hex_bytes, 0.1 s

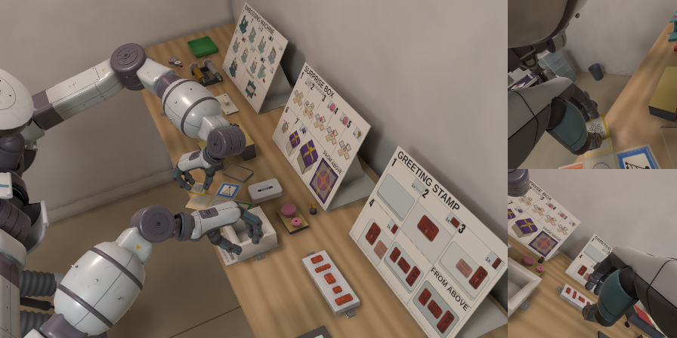R -141 966 887, 42 91 6, 84 -41 36, 29, tips 20 28 153, 34 76 155, 9 77 156. L -314 1097 1261, -8 99 12, 97 10 -20, 31, tips 21 -33 153, 34 -82 154, 9 -87 155. Camera 2011, -8 64 76, 99 12 0

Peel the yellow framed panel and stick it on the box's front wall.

800800800800800800C2F8008008008008008008008008007CA7FE8357E580A888C3E800800800800800800800800800
